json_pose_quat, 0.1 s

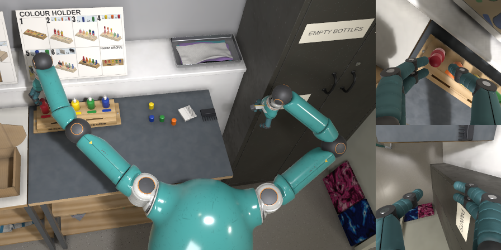R 451 -220 222, 25 6 -97, 94 22 25, 53, tips 0 -36 145, 12 34 147, -12 34 147. L 518 689 133, 0 16 -99, 71 -70 -11, 33, tips 0 26 145, 12 -24 146, -12 -25 146. Base. Camera -494 199 1526, 56 -8 -83, 3 -99 11
{"right": {"position": [0.451, -0.220, 0.222], "rotation": [0.078, 0.617, 0.777, 0.102], "gripper": 0.053, "thumb": [0.000, -0.036, 0.145], "index": [0.012, 0.034, 0.147], "middle": [-0.012, 0.034, 0.147]}, "left": {"position": [0.518, 0.689, 0.133], "rotation": [0.075, -0.920, -0.382, -0.033], "gripper": 0.033, "thumb": [0.000, 0.026, 0.145], "index": [0.012, -0.024, 0.146], "middle": [-0.012, -0.025, 0.146]}, "base": [0.000, 0.000, 0.000]}

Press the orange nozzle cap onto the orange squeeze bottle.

{"right": {"thumb": [0.000, -0.035, 0.145]}, "left": {"position": [0.503, 0.665, 0.143], "rotation": [0.073, -0.934, -0.350, -0.029], "index": [0.012, -0.025, 0.146], "middle": [-0.012, -0.024, 0.146]}}
